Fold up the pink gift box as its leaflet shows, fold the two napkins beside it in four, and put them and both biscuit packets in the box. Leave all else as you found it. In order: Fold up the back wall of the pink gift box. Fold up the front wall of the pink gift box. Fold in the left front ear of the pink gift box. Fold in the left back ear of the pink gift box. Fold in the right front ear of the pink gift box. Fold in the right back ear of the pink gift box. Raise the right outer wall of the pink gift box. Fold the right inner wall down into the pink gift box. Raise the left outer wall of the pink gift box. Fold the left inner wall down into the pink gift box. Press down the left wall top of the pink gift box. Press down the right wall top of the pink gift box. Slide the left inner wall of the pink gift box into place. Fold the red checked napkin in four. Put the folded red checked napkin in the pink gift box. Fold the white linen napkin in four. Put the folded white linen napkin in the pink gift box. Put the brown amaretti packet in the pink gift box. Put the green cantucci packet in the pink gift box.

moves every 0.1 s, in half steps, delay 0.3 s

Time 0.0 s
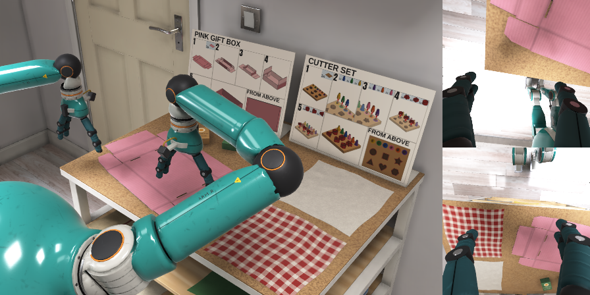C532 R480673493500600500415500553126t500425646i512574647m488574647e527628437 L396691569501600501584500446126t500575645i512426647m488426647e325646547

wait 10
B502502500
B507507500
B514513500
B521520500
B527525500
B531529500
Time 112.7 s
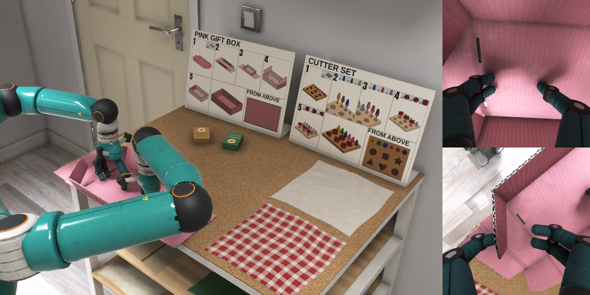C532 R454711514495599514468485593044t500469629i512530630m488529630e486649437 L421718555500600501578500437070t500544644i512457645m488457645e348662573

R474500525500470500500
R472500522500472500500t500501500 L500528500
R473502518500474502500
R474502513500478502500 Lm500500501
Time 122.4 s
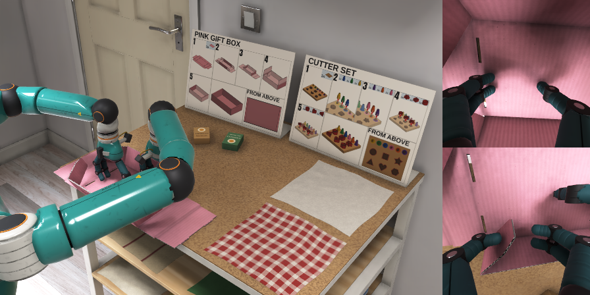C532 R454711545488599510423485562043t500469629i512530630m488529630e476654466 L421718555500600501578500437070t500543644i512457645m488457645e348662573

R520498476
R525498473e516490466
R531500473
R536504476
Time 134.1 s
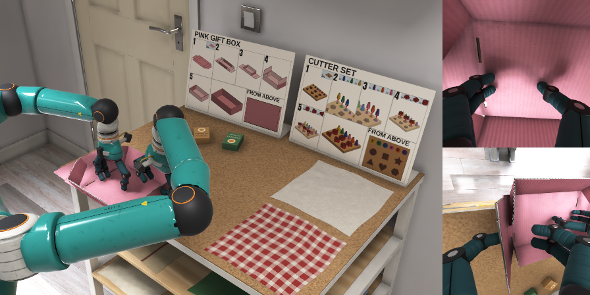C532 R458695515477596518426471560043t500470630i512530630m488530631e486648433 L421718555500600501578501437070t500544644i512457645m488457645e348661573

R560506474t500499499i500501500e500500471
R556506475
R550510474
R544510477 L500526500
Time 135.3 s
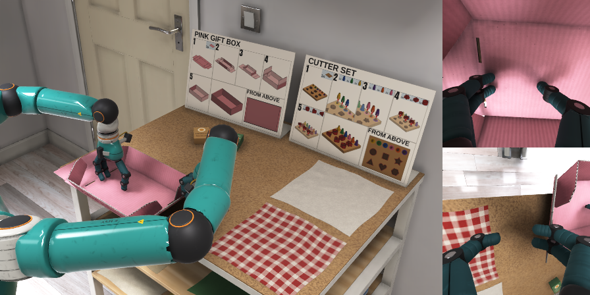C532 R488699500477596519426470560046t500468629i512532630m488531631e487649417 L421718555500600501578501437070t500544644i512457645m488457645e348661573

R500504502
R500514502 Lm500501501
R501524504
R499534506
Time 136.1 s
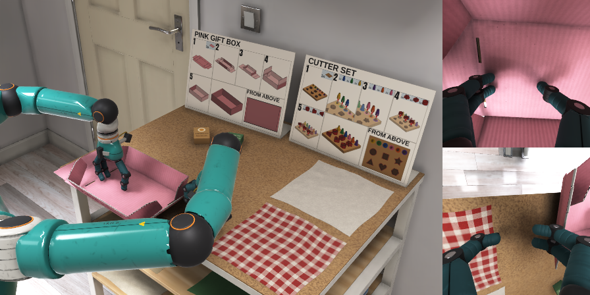C532 R489704500477596519426471560046t500468629i512532630m488531631e487651416 L421718555500600501578500437070t500544644i512457645m488457645e348661573

R480490520
R476480525
R474480525
R469480529
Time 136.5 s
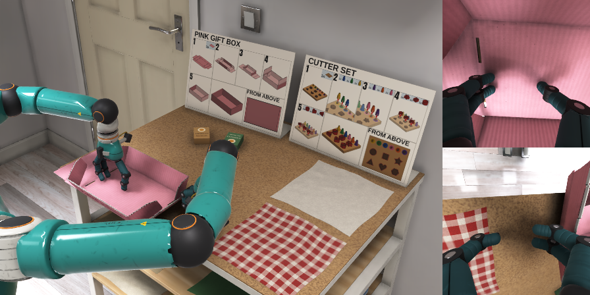C532 R487708501477596519426471560046t500468629i512532630m488531631e487652417 L421718555500600501578500437070t500543644i512457645m488457645e348661573

R464482534
R462484536
R462486536
R460490536
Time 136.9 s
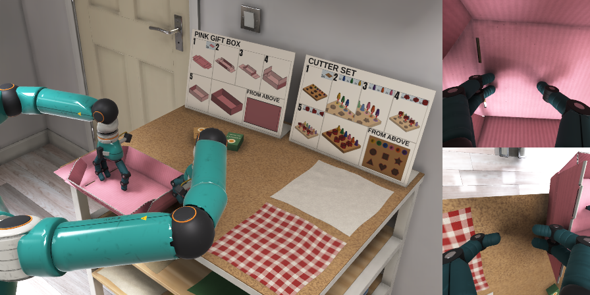C532 R480703507477596519426471560046t500468629i512531630m488531631e487651421 L421718555500600501578500437070t500543644i512457645m488457645e348662573

R462494536
R464498534i500500501
R469500531e497496525
R474504525e496494523
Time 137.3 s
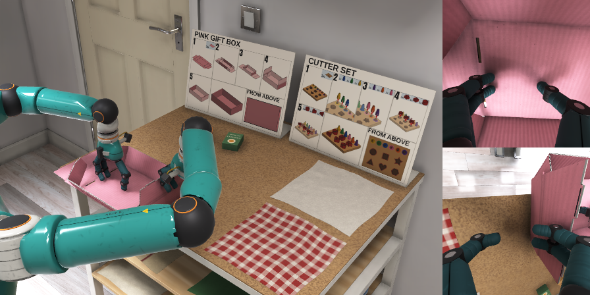C532 R472700514477596519426471560046t500468629i512531630m488531631e487650428 L421718555500600501578500437070t500543644i512457645m488457645e348662573

R476506523i500501500
R478510521m500501500
R478512521 L500528500
R480514520i500502500 Lt500503500
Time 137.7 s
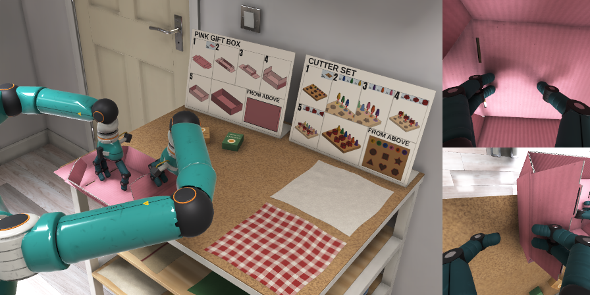C532 R465700520477596519426471560046t500468629i512531631m488531631e487650434 L421718555500600501578500437070t500543644i512457645m488457645e348661573

R480516520m500502500
R482518520
R483518518
R487516515i500502500m500502500
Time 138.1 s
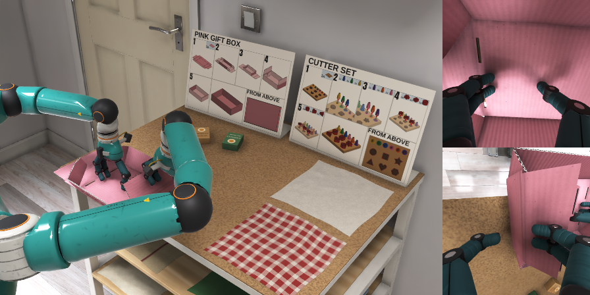C532 R460702524477596519426470560046t500468629i512530631m488530631e486651439 L421718555500600501578500437070t500543644i512457645m488457645e348661573

R488518513i500503501 Lt500503501
R492518510m500503501
R495516507
R499512504i500504502 Lm500502502
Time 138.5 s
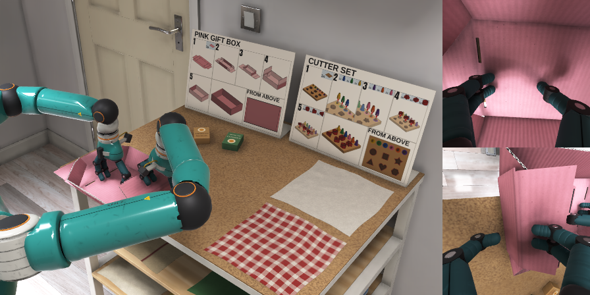C532 R457705526477595519426470560045t500468629i512530630m488530630e485653442 L421718555500600501578501437070t500543644i512457645m488457645e348661573

Rm500503502
Ri500504502m500503502
Rm500503502 Lm500502501
hold
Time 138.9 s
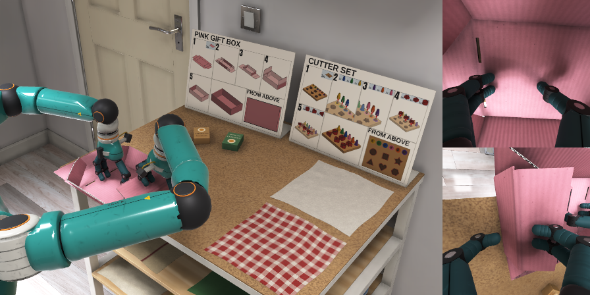C532 R455706527477595519426470560046t500468629i512531630m488531630e485653443 L421718555500600501578501437070t500543644i512457645m488457645e348661573

hold
R502504502i500503502
R506498499
R516490491i500503502
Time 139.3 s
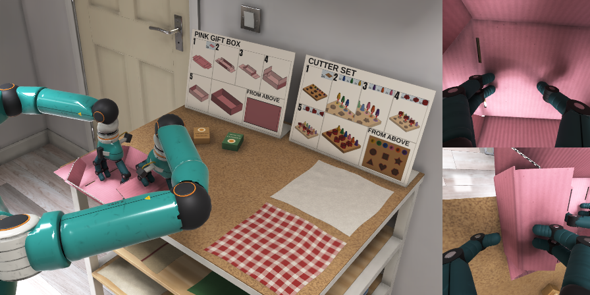C532 R455706527477595519426470560047t500468629i512532630m488532630e485653443 L421718555500600501578501437070t500543644i512457645m488457645e348661573

R527482480
R537478472
R543480469i500501500m500499500e505484462 Le500514500
R538488474i500500499m500498499e502484469
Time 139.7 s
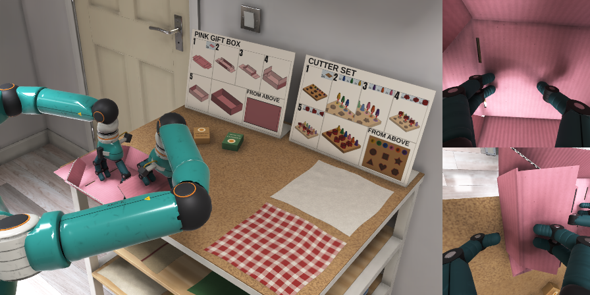C532 R457704526477595519426470560049t500468629i512533632m488533631e485653442 L421718555500600501578501437070t500544644i512457645m488457645e348661573

R531494480i500499499e502490477
R529498480e503502475
R534500477i500499500e503502473
R537506472i500499500e502498469 L500526500
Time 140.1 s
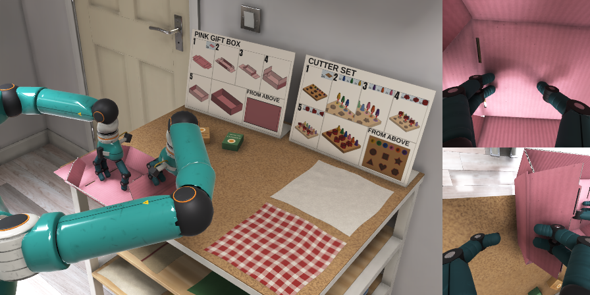C532 R465700519477596519426470560048t500468629i512534631m488533631e486650435 L421718555500600501578501437070t500543644i512457645m488457645e348662573

R541510469i500498500
R542514467
R542516467
R543520469
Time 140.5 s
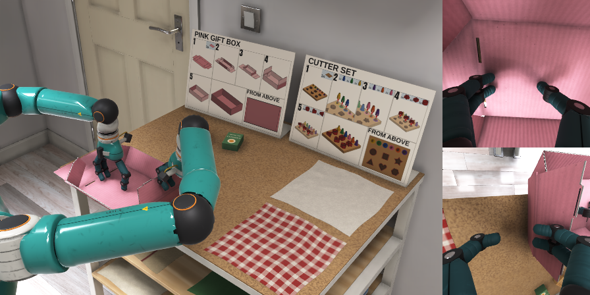C532 R472700514477596519426471560048t500468629i512533631m488532631e487650429 L421718555500600501578501437070t500543644i512457645m488457645e348662573

R539522472
R534522475
R530522478
R530524478
